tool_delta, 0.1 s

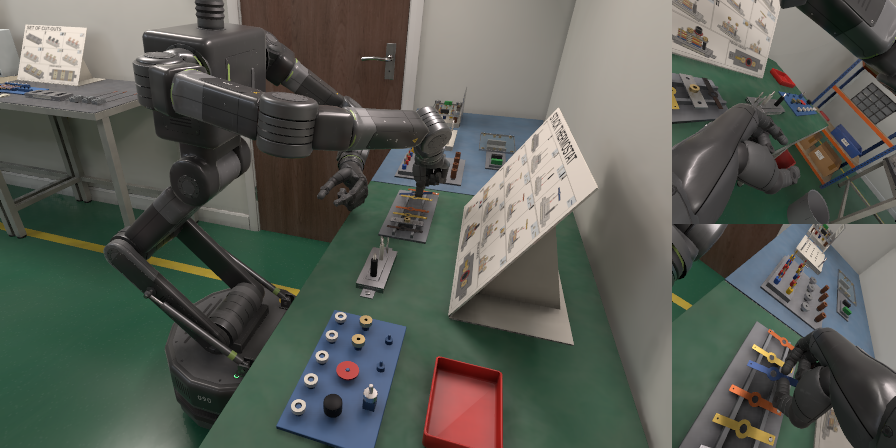R 211 452 931, 0 100 0, 35 0 94, 0, tips 17 35 106, 19 55 107, 6 44 68, -10 41 61, -21 40 55. L -7 421 851, -67 21 -72, -73 0 68, 19, tips 15 -23 125, 15 -71 125, 6 -44 74, -10 -40 66, -21 -39 60. Base. Camera 491, 1 50 87, 100 -1 0

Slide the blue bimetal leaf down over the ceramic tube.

R501490494499501505501t500502499i500498499m500500500r500500500l500500500 L500500500500500500501t500500500i499500500m500500501r500499500l500500500 B500500500
